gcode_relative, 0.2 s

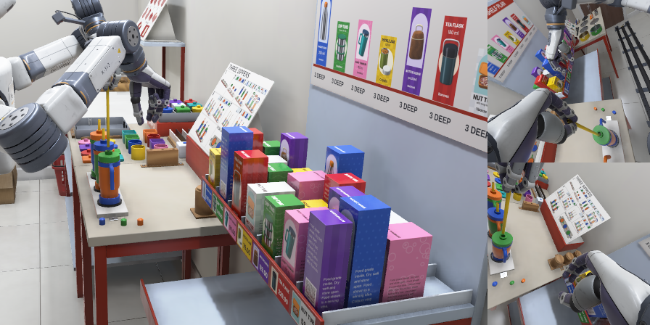R 443 -250 1164, 0 0 -100, 77 64 0, 24, tips 15 27 125, 24 66 125, 6 66 125, -10 40 66, -21 39 59. L 373 -29 1205, 0 0 -100, -50 87 0, 0, tips 15 -39 124, 24 -52 126, 6 -53 126, -10 -41 61, -22 -40 55. Base. Camera 228 -1577 1471, 32 90 -29, 95 -32 5

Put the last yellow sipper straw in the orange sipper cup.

T1 G91 G1 X0.0 Y0.0 Z0.0 A0.0 B0.0 C0.0 S24.0
T2 G91 G1 X0.1 Y-2.6 Z-2.8
